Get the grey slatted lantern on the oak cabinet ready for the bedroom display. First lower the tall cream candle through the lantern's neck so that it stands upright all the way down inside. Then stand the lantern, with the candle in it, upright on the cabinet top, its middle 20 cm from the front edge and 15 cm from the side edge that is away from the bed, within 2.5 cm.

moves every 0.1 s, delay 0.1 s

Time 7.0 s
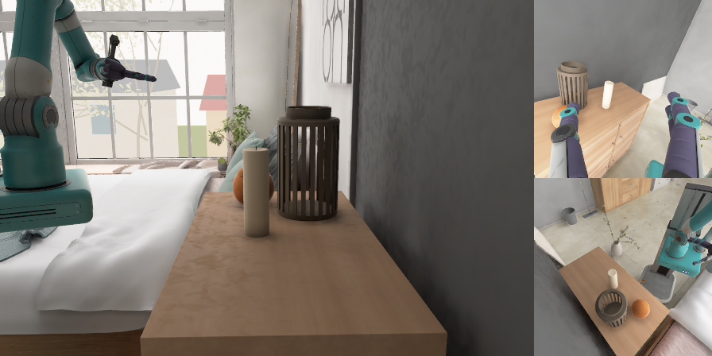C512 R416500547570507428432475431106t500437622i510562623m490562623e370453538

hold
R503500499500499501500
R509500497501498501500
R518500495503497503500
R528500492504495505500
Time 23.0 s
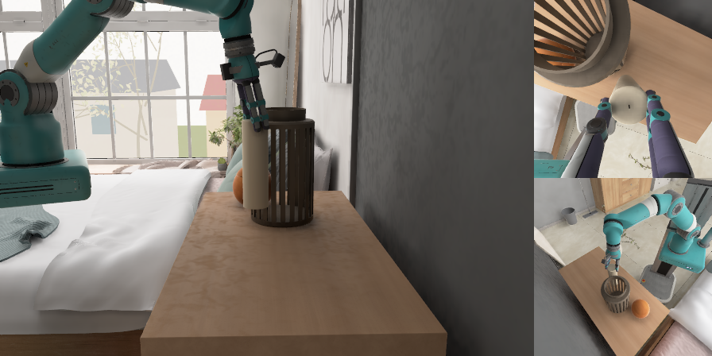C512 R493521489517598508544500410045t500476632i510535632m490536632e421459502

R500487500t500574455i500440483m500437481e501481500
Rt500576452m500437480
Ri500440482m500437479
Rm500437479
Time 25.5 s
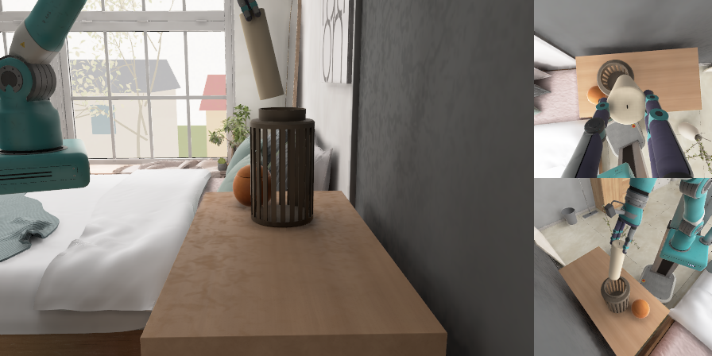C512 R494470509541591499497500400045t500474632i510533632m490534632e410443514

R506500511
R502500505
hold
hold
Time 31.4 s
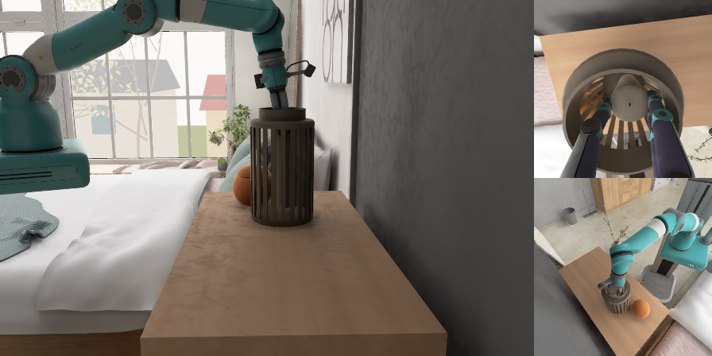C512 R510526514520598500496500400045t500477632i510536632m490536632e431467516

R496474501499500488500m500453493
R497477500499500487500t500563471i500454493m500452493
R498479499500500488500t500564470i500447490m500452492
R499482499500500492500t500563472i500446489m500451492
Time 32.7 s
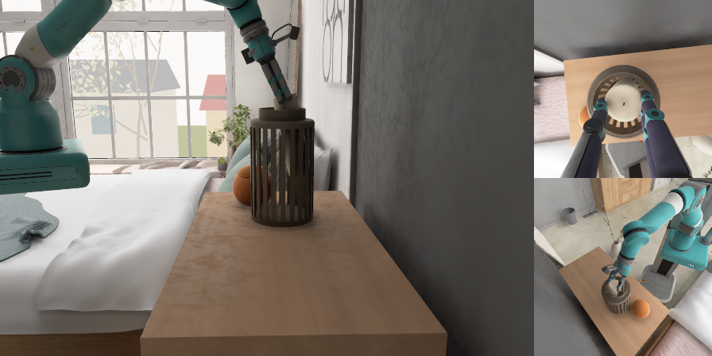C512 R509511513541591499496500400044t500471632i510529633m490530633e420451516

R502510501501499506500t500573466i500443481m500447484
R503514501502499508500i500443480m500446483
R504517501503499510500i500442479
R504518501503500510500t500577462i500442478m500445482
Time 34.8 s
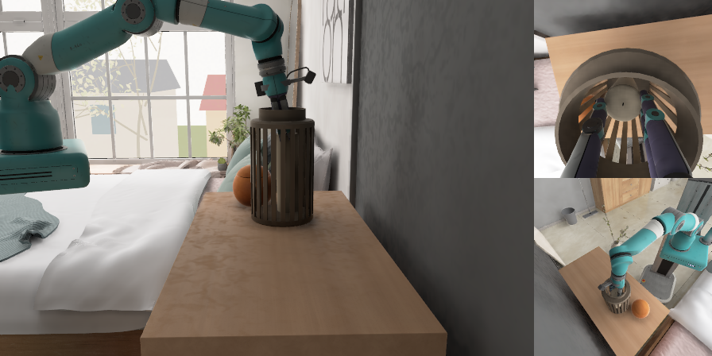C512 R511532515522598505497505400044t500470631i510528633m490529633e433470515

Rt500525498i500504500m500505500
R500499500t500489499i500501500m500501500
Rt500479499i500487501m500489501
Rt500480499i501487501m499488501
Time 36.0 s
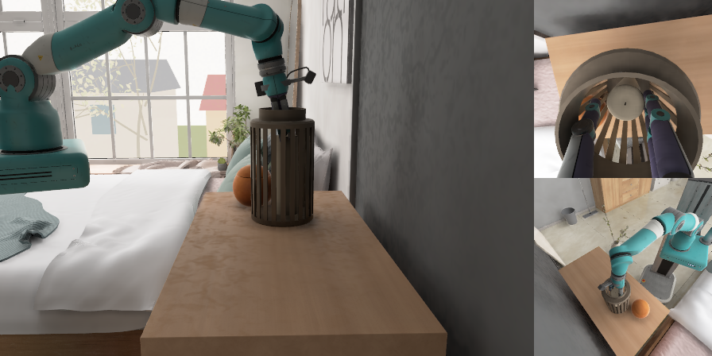C512 R511531514522598505497505400058t500462631i510534632m490535632e433469514

R497481497
R495474498499500498500
R496472499497500493500
R496473500497500488500
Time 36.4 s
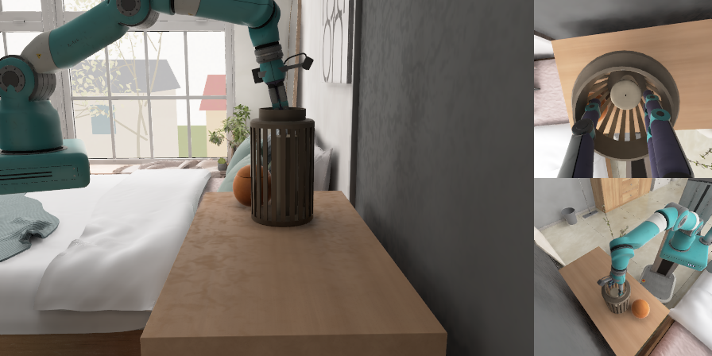C512 R509522513526596503497504400058t500462631i510534632m490535632e429462515

R497476500497500487500
R498479500497500489500
R500484500498500493500
R500488500499500496500
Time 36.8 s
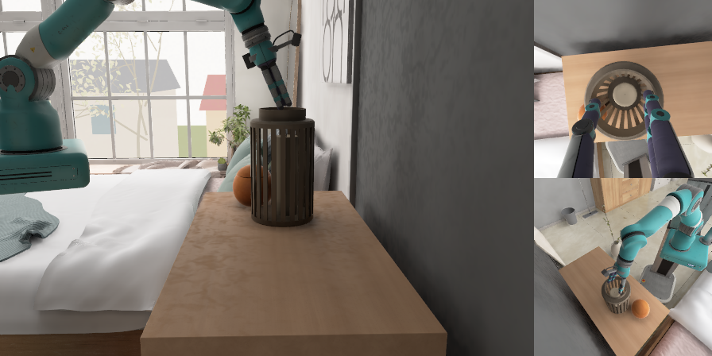C512 R509512513541591499498500400058t500462631i510534632m490535632e420452516

R500493500
hold
hold
hold
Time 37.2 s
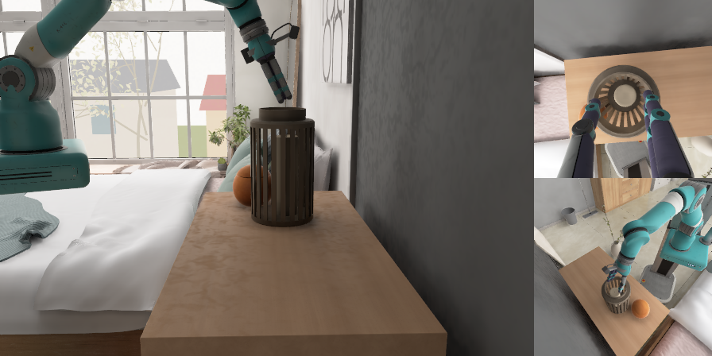C512 R509511513542591499498500400058t500462631i510534632m490535632e420451516

hold
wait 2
Rt500496499i500505499m500504499
Rt500479495i500522495m500518496
Rt500462485i500541485m500538487
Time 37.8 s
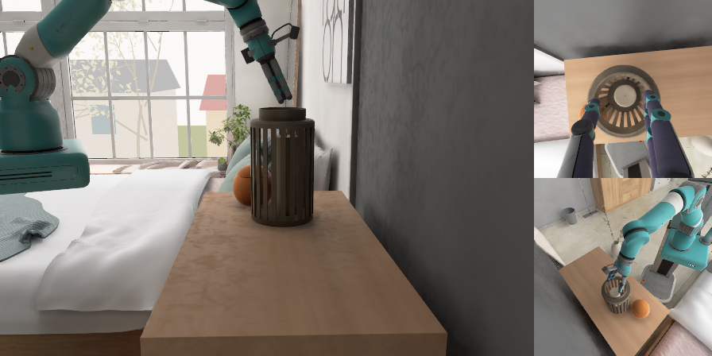C512 R509511513542591499498500400066t500457630i510538631m490537632e420451516

Rt500452473i500549476m500554472
Ri500542473
Ri500526480
Rt500489489
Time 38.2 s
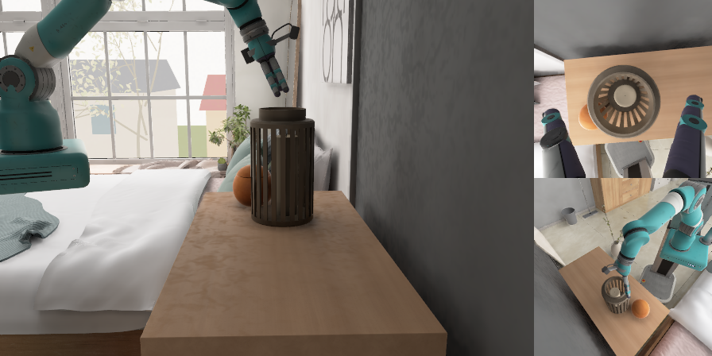C512 R509511513542591499498500400106t500412605i510587608m490587608e420451516

Ri500507493m500507493
Rt500497497i500503497m500503497
R500502500500500499500t500509507i500492506m500493505
R500504500500500497500t500512510i500487510m500488509
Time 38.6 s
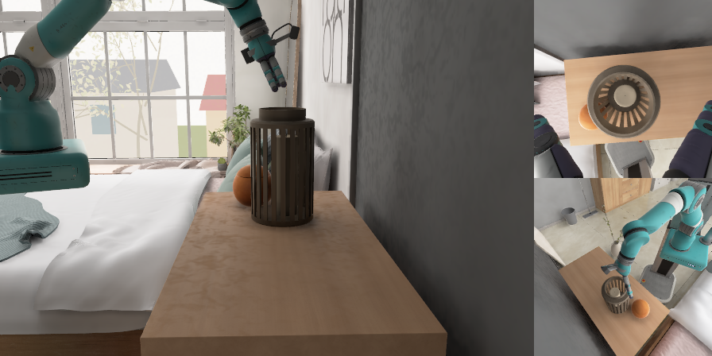C512 R509511513543590499498500400106t500409602i510592603m490591604e419451516

R500509500500500493500t500511509i500489508m500488509
R500515500500500489500t500509507i500494503m500487509
R499518500499500487500t500506505i500492505m500488508
R499519500499501486500t500506505i500489508m500489508
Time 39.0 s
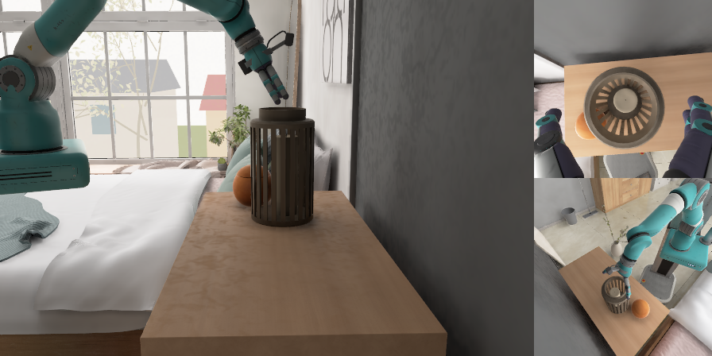C512 R509517513555584499498500400106t500421612i510580612m490575615e416447516

R499516500500500488500t500510507i500488508m500495504
R499510500500500491500t500504503i500494504m500496503
R499505500t500505503i500496502
R500502500500500498500i500497502m500495502
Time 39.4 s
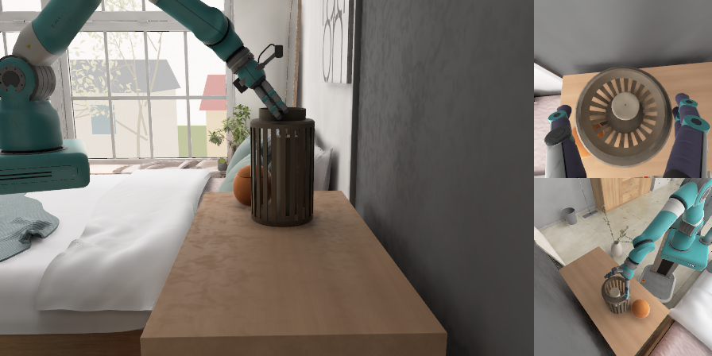C512 R509521514565576498497500400106t500428617i510569619m490569620e414446516

Rt500509505i500492504m500491504
R500500500t500502501i500498501m500497501
Rt500508504i500493503m500494502
Rt500498499i500501500m500499500
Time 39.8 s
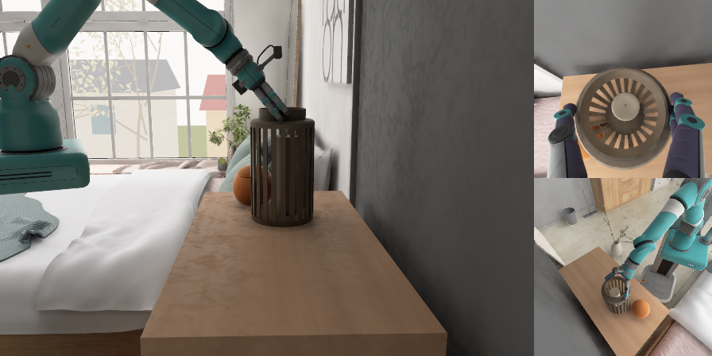C512 R509521514566575498497500400106t500433620i510565622m490563622e414446516

Rt500502502i500497502m500493501
Rt500503502i500493501
Rt500506502i500495501m500494500
Rt500507501i500495500m500495500
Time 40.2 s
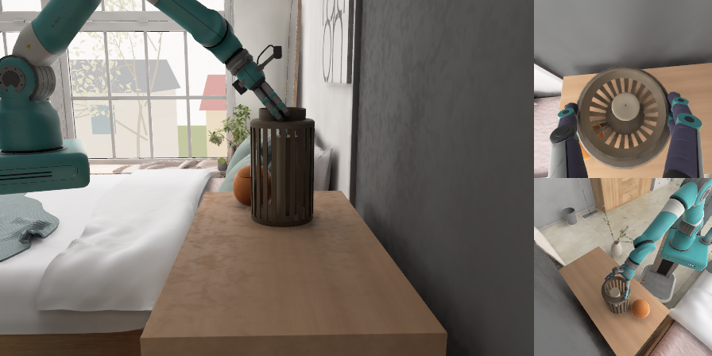C512 R509521514566575498497500400106t500437622i510559624m490557623e414446516

Ri500496500m500498500
Rt500504500i500496500m500501501
Rt500504500i500496500
Rt500499500i500501500m500498500
Rt500514503i500489502m500485502
Rt500528503i500478503m500475502
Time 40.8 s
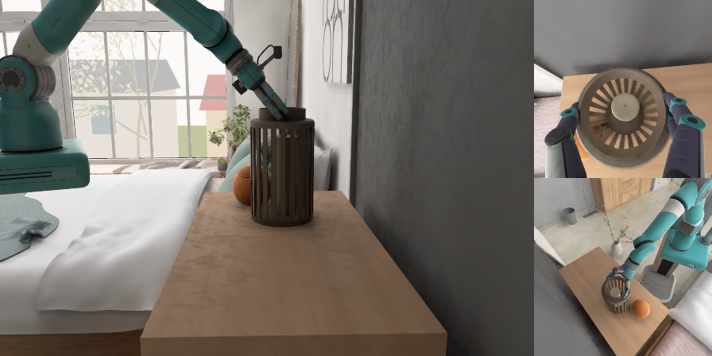C512 R509521514566575498497500400099t500442622i510555623m490555623e414446516

Rt500539501i500470502m500469501
Rt500538501i500472502
R500498499t500538500i500471501m500469501
R500496499i500470501
R501491498m500468501
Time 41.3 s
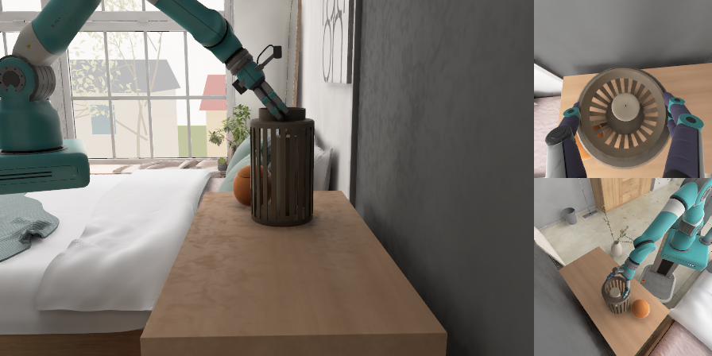C512 R509521514566576498497500400095t500444623i510554624m490554623e414446516

R500485497
R499484496
R499486496
R499492496
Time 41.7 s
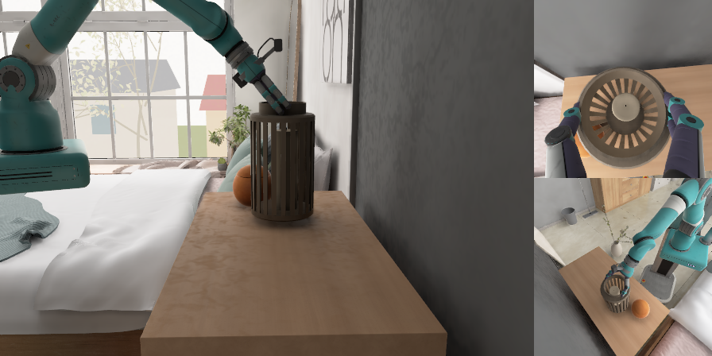C512 R509517512566575498497500400095t500444623i510554624m490554623e412445515

R499496498
hold
hold
hold
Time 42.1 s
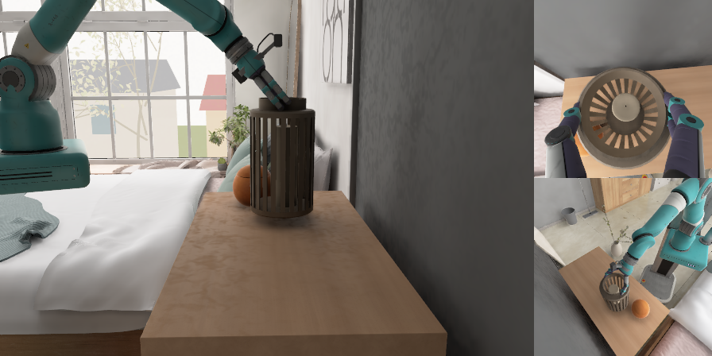C512 R509515511566575498497500400095t500444623i510554624m490554623e412444515

R499498497500501500500
R499497492
R499497484500503500500
R499496477500505500500
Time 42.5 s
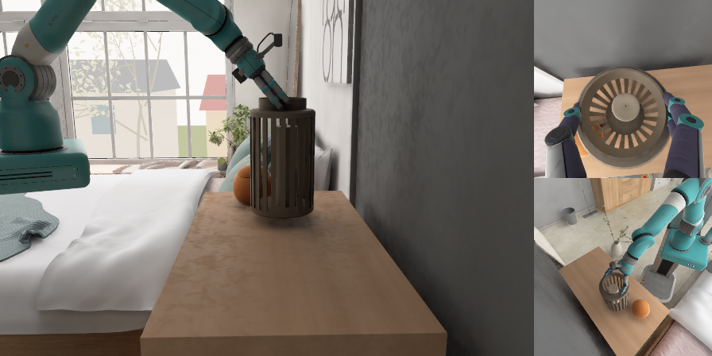C512 R509515509565576498496500400095t500444623i510554624m490554623e412444514

R499496469500507500500
R499496462499508500500
R499497455499509500500
R499497452500510500500
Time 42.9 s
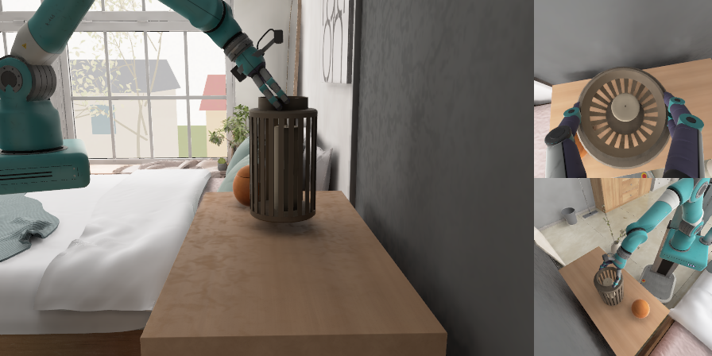C512 R509514495565576490486500401095t500444623i510554624m490554623e413445509

R499498452500510500500
R499498452499509500500
R499498452499509500500
R499498452500509499500
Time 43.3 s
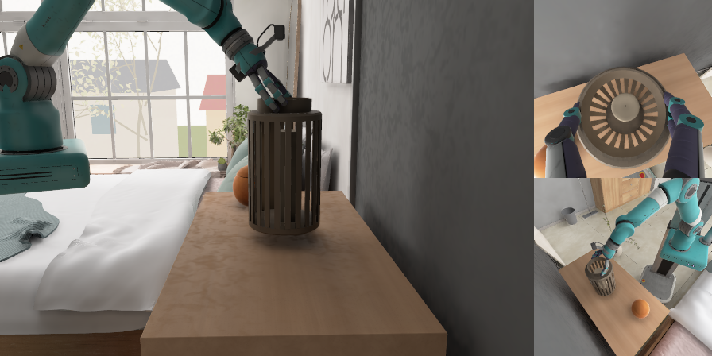C512 R509514474563576482472500404095t500444623i510554624m490554623e415449502

R499498452500509499500
R499498452499509500500
R499498452499509500500
R499498453500509500500
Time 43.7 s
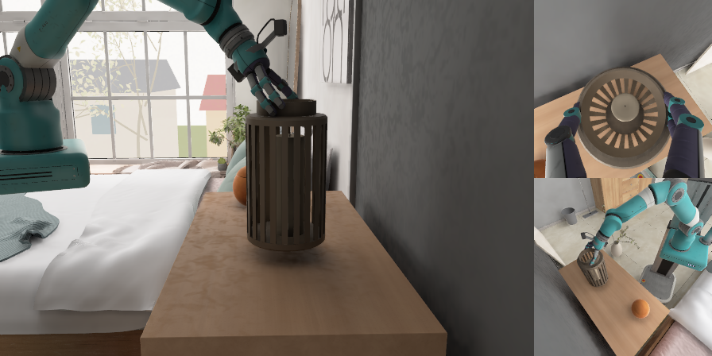C512 R509514450559576473458500409095t500444623i510554624m490554623e418454493

R499498454500508499500
R499498457499507499500
R499499464499506500500
R499501471499505500500
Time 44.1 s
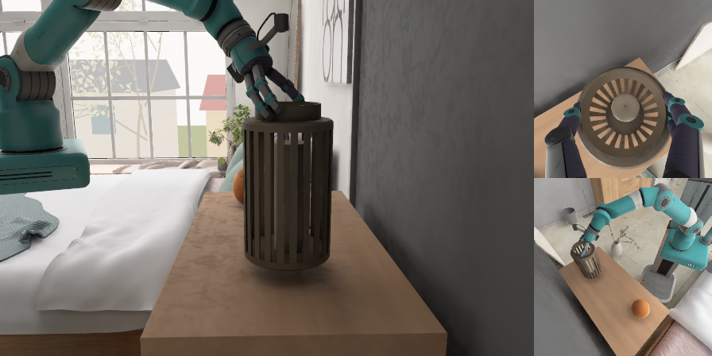C512 R509514434557576467450500414095t500445623i510554624m490554623e421464485

R500504478499504500500
R500507485
R500509491500501499500
R499508496500501499500
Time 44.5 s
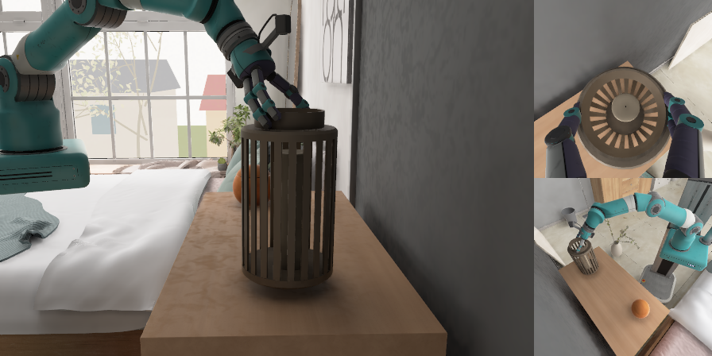C512 R509517425555576464446500416095t500445623i510554624m490554623e423470481

R499507499
R499505500
R500503500
R500502500
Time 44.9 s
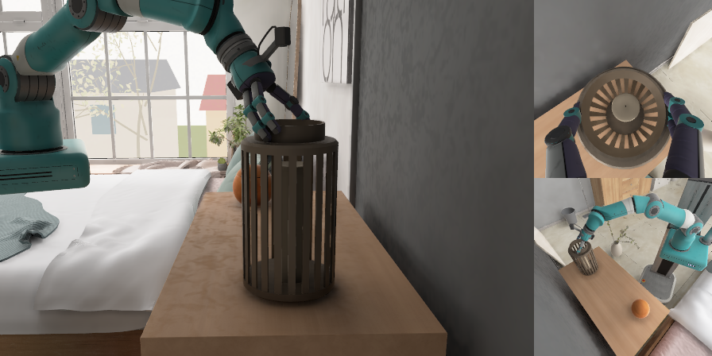C512 R509521424555575464445500416095t500445623i510554624m490554623e423471480

hold
Rt500537500m500467501
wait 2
R500499500
hold
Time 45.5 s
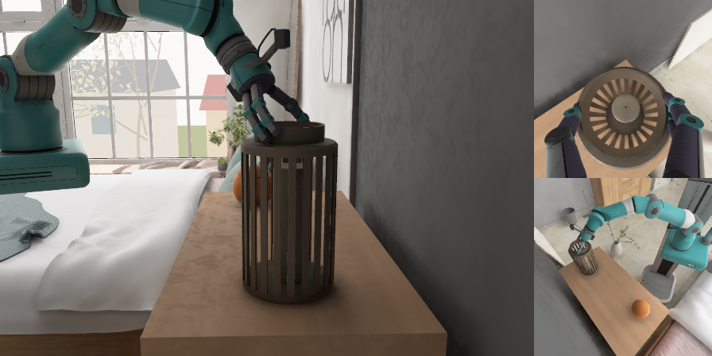C512 R509521424555575464445500416095t500444623i510554624m490554623e423471480

hold
hold
R499498500
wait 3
R501500500t500526502i500479502m500476502
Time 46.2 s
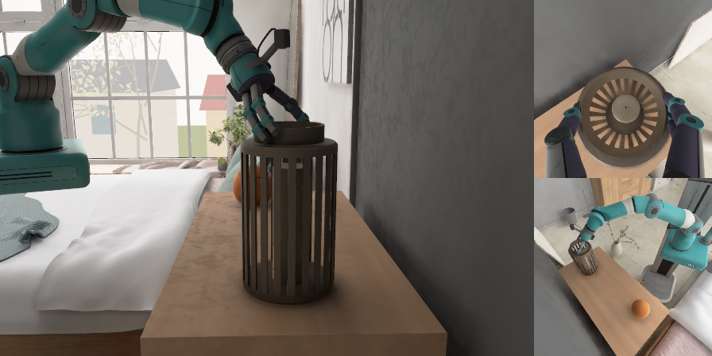C512 R509521424555575464445500416095t500444623i510554624m490554623e423471480

R501501500500500501500t500507501i500494501m500493501
R500501500501500502500t500499500i500501500m500501500
Rt500498500i500503500m500502500
R500500500501500501500t500497500i500503500m500503500
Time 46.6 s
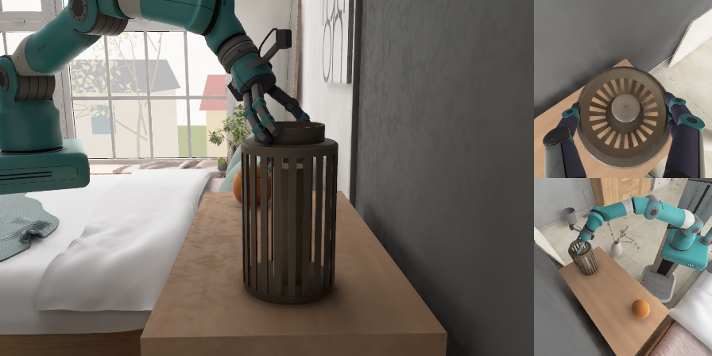C512 R509521424554577465445500416100t500442622i510556623m490556623e423472480

Rt500496501i500504501m500504501
R498497501t500489497i500511497m500511497
R496491503t500491497i500509497
R491483506
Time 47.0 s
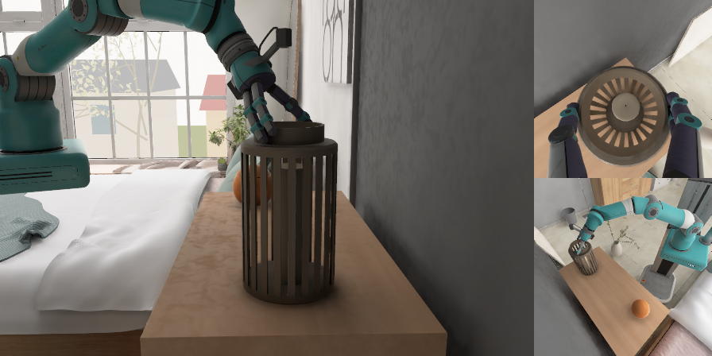C512 R508519425553577465445500416106t500432620i510566621m490566621e423471480

R486477510
R480470513i500502499
R476467516
R476471516
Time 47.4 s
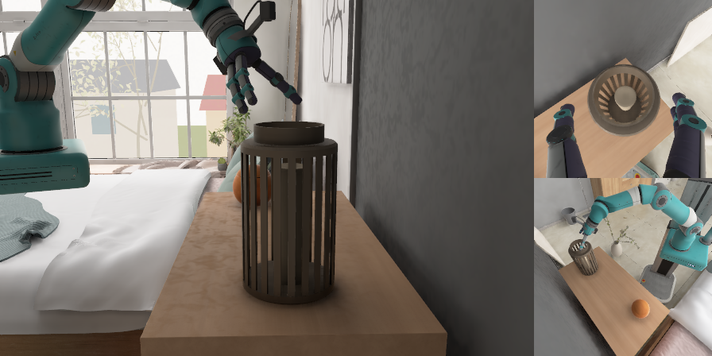C512 R500508430554577465445500416106t500431619i510568620m490568620e415456485

R479477514
R485484510
R491490506
hold
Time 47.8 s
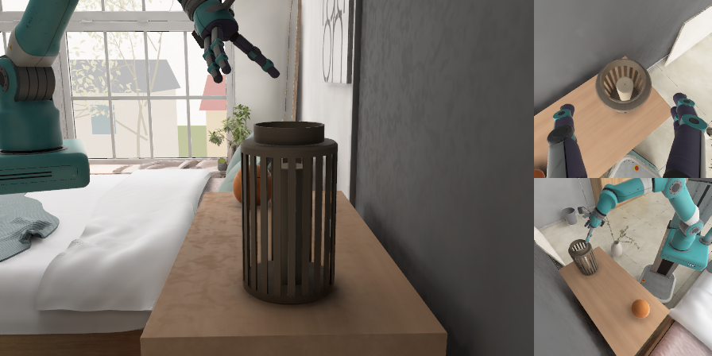C512 R493500434554577465445500416106t500431619i510568620m490568620e408448490

R499499501
hold
R500500500
hold
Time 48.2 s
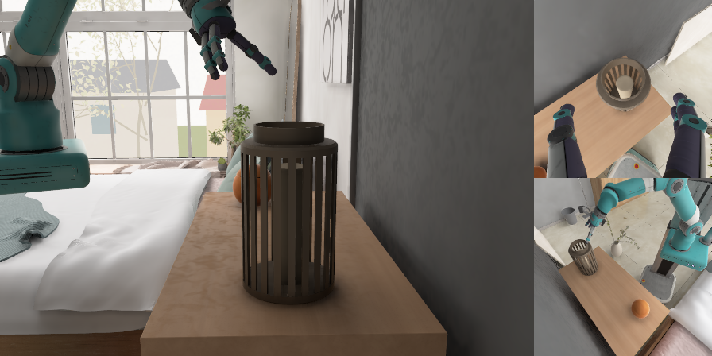C512 R493500434553577465445500416106t500431619i510568620m490568620e408448490

hold
hold
hold
hold
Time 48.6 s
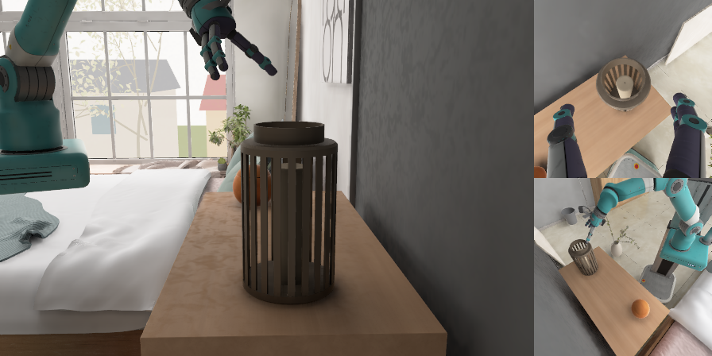C512 R493500434553577465445500416106t500431619i510568620m490568620e408448490

done
